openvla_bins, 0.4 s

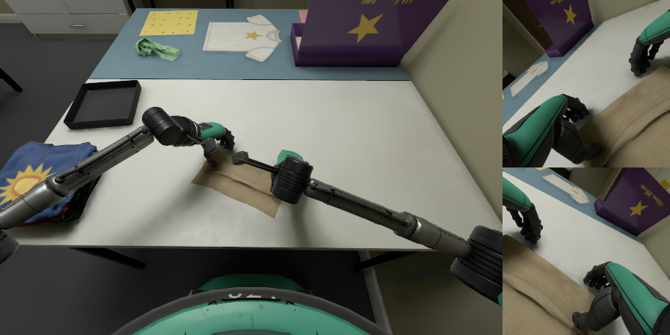R 72 29 579, -10 49 86, 36 -79 49, 58, tips 15 10 125, 21 84 126, 4 83 125, -13 85 122, -28 87 110. L -87 -37 621, 11 58 80, -54 72 -44, 57, tips 15 -12 124, 21 -84 125, 4 -83 125, -13 -85 122, -27 -87 110. Base. Head 0 51. Camera 1298, 0 -54 -84

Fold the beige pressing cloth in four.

128 125 124 128 128 128 127 129 135 128 128 122 128 128 121 128 128 122 128 128 122 128 128 126 123 128 128 128 125 128 121 128 128 135 128 128 135 128 128 135 128 128 134 128 128 128 128 128 128
